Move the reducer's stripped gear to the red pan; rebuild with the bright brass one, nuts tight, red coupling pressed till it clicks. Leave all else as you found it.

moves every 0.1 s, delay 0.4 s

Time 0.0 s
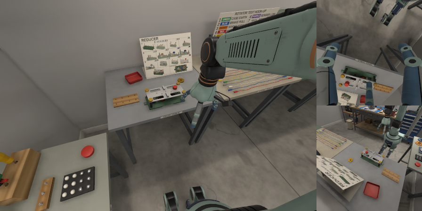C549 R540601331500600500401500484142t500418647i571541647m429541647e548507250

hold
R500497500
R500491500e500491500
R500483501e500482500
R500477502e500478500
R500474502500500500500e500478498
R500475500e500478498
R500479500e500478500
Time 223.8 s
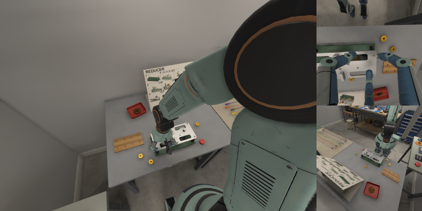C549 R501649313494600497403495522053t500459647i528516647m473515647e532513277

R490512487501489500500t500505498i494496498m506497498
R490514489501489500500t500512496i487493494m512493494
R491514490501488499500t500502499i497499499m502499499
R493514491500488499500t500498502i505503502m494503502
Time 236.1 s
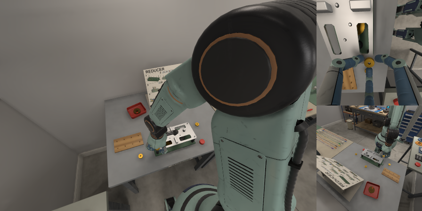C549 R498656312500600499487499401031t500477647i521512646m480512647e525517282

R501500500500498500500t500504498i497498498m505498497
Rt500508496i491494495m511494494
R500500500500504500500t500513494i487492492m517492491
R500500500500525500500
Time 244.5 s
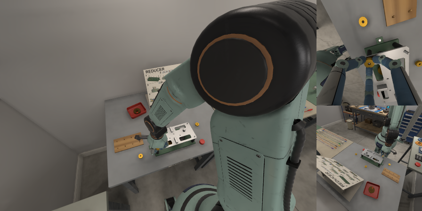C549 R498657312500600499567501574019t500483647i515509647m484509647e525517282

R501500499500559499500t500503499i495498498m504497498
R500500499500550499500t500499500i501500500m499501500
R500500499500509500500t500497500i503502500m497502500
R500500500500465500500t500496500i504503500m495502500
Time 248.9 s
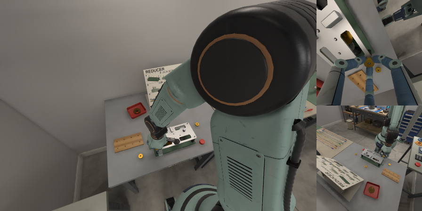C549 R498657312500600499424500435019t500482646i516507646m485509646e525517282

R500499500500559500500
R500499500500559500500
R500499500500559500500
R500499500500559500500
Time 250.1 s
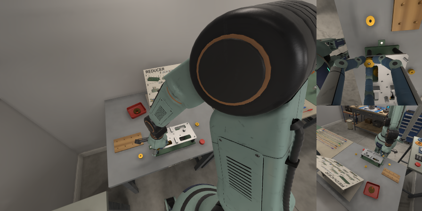C549 R498657312500600499539501592019t500482646i515509646m484508647e524517282

R500499499500558500500t500509496i488494494m513492493
R500499500500559500500t500503499i496498498m504497498
R500499500500550499500t500499500i501501500m499500500
R500499499500509500500t500497500i502502500m497501500
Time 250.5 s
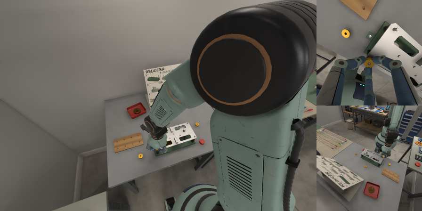C549 R498657312500600499596500527019t500482646i514510646m484508646e525517282

R500500499500466500500t500497500i502502500m497501500
R500500500500446500500
R500500500500441500500i502501500m497502500
R500500500500441500500
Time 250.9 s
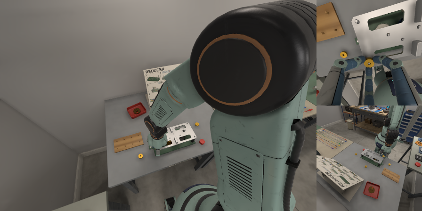C549 R498657312500600499589500455023t500480646i516510647m483509647e525517282

R500500500500441500500m499501500
R500500500500441500500t500499500i501500500m500501500
R500500500500441500500i501500500
R500500500500442500500i501500500
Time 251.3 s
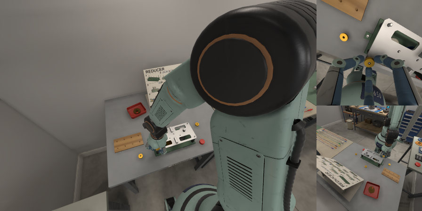C549 R498657312500600499594500533028t500478646i518512647m480510647e525517282

R500500500499441500500
R500500500499442500500
R500500501500442500500
R500500500500441500500
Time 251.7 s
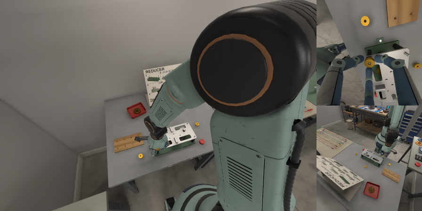C549 R498657312500600500533500594030t500477646i519512647m480511647e525517282

R500500500500441500500
R500500500500442500500
R500500500500442500500
R500500500500441500500
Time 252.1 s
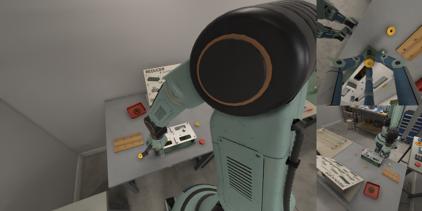C549 R498657312501600499447501585030t500477646i520512647m480511647e524517282

R500500500500442500500
R500500500500442500500
R500500500500442500500
R500500500500442500500
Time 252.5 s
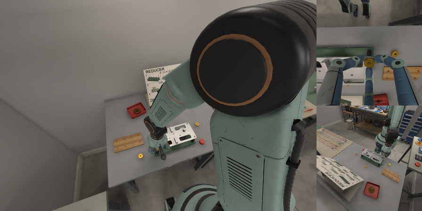C549 R498657312501600500401501512030t500477646i520512647m480511647e524517282

R500500500500442500500
R500500500500441500500
R500500500500442500500t500505500i496497500m505498500
R500500500500441500500
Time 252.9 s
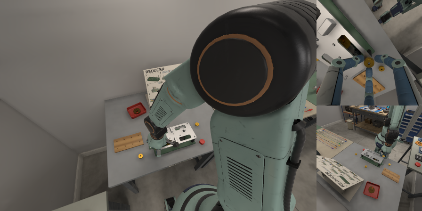C549 R498657312500600500428500430030t500477646i520512647m480511647e525517282

R500500500500446500500i496497500m505498500
R500500500500467500500t500499500i495497500m505497500
R500500500500488500500t500501499i499499499m502499499
Rt500506497i493496496m508497496
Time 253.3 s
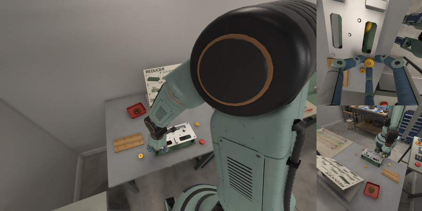C549 R498657312500600500510500400026t500479646i518511647m482511647e525517282

Rt500511495i487492492m514493492
R500500500500505500500t500514494i483490490m517491490
R500499500500525500500t500512495
R501499500500547500500t500508497i488493494m512495494
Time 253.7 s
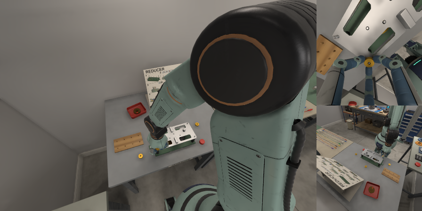C549 R498657312500600500549499413022t500480646i516510647m483508647e525517282

R501499500500556500500m512494494
R501499500500558500500t500510496i486492493m514493493
R501500500500559500500t500511495i484491492m516492492
R501500500500559500500t500512495i484491491m517492491
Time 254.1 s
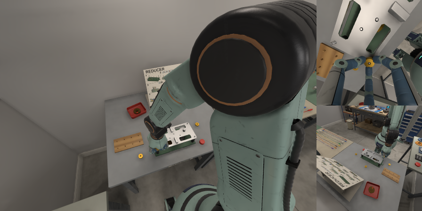C549 R498657312500600500524500403019t500482646i516509646m485508646e525517282

R500499499500559500500
R500499499500558500500i484491491
R500500499499559500500
R500500499499559500500
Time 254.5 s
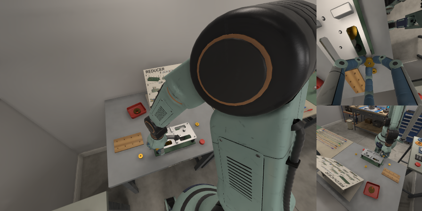C549 R498657312500600500440500420019t500482646i515509646m485508646e525517282

R500499499500558500500
R500499499500558500500
R500500499500558500500
R500500500500560500500
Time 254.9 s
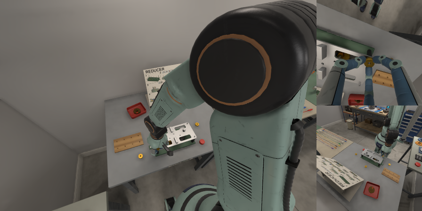C549 R498657312500600499400500498019t500482646i515509646m485508646e524517282

R499499500500559500500
R499499500500559500500
R500500500500559500500
R500500500500559500500
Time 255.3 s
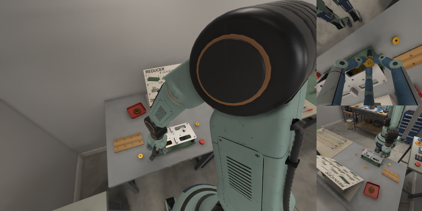C549 R498657312501600499435501576019t500483646i515509646m485508646e524517282

R499499500500559500500t500510495i486493493m514494493
R499499500500559500500t500508496i488495494m511495494
R499500501500559500500i486495493m511493494
R500500501500554500500i485498494m509491495
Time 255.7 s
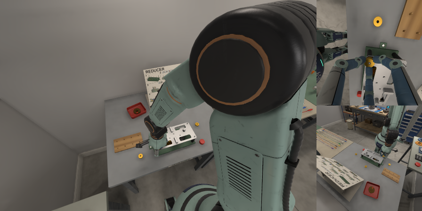C549 R498657312501600499519501598019t500483646i516509646m485508646e524517282

R501499500500533500500i485501495m508487494
R501499499500512500500i484503494m508485493
Rt500509496i482502493m510484492
Rt500511495i479502492m511483491
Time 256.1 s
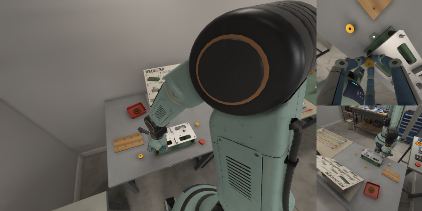C549 R498657312500600499588501547019t500483646i517505646m487513646e524517282

Rt500509496i485497493m511490493
Rt500503499i495500498m503495498
Rt500499500i501501500m499501500
Rt500497500i503502500m497501500
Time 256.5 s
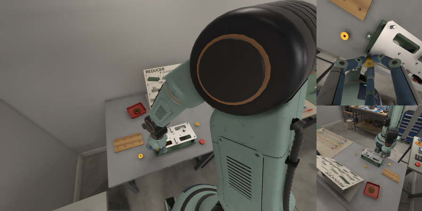C549 R498657312500600499596501528019t500483646i517505646m487512646e525517282

Rt500495500i504503500m495502500
R500500500t500493500i504507500m492501500
Rt500495500i503507500m494500500
Ri501505500m496499500
Rm498499500
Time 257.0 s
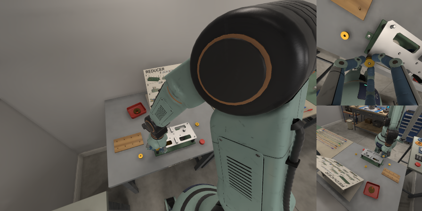C549 R498657312500600499596501528023t500481646i520505646m486514646e525517282

Ri499501500
R500499500
R500492500
R499485500500496500500
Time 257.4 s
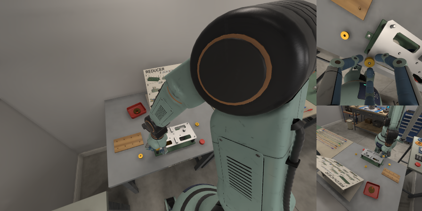C549 R498657312500600499596501528035t500475646i523512646m479514646e525517282

R496484499500480500500
R491487498500464500500
R483490497500455500500
R477493496500451500500
R473499495500450500500
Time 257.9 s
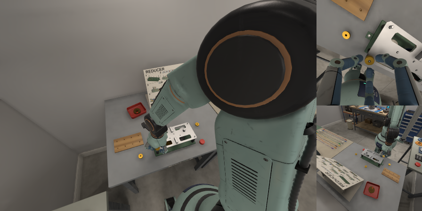C549 R498654312500600499595501531035t500475646i522513646m478513646e527516280

R472506495500450500500
R474513495500451500500
R477519496500451501500
R482522497499451501500
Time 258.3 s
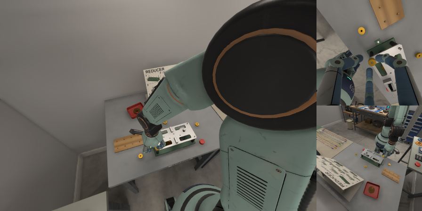C549 R490649311501600499550500587035t500475646i522513646m478513646e524515277

R486524497499451501500
R490523498500451501500
R493520498500452501500
R496516499500462500500
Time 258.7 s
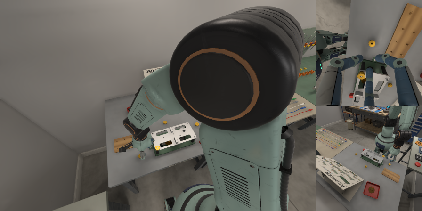C549 R480654309501600500486501599035t500475646i522513646m478513646e517519279

R498512500500474500500
R499507500500487500500
hold
hold
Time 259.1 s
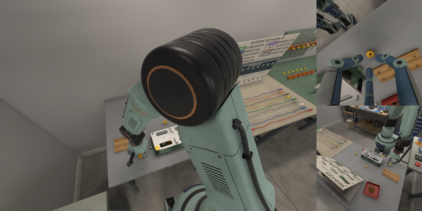C549 R475664308501600499423501563035t500475646i522513646m478513646e509525284

hold
R500507499
R500514499t500503500i496498500m504497500
R500516500
